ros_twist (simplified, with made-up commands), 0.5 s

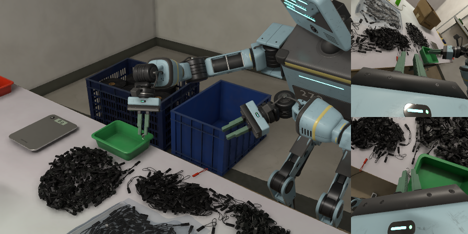R 703 -394 100, 43 32 -84, 61 -80 1, 10. L 589 -112 163, 80 -50 -35, -32 -83 45, 21. Camera 1502 514 865, -63 -59 -51, -68 73 -1

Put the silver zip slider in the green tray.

right_twist: {linear: {x: 0.027, y: -0.142, z: -0.085}, angular: {x: -0.02, y: 0.05, z: -0.39}}
right_gripper: {position: 0.008}
left_twist: {linear: {x: 0.040, y: -0.064, z: -0.110}, angular: {x: 0.66, y: 0.10, z: 0.16}}
left_gripper: {position: 0.021}
